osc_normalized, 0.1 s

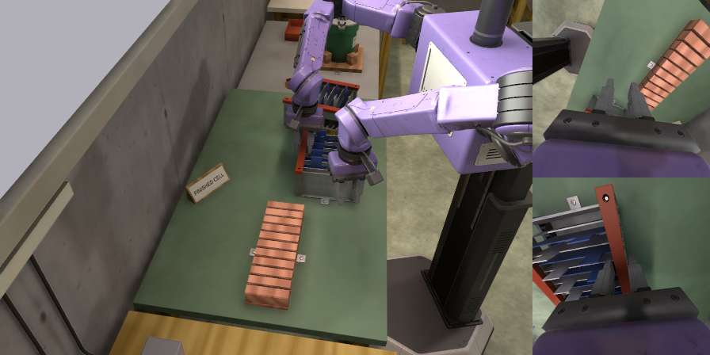R 423 -138 105, 0 0 -100, 95 -31 0, 27. L 384 168 189, 0 0 -100, 100 3 0, 27. Base. Camera 656 916 944, -9 -74 -66, -99 14 -2

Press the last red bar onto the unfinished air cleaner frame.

[0.002, -0.001, 0.050, 0.000, 0.000, 0.000, 0.29, 0.000, 0.000, 0.000, 0.000, 0.000, 0.000, 0.42, 0.000, 0.000, 0.000]
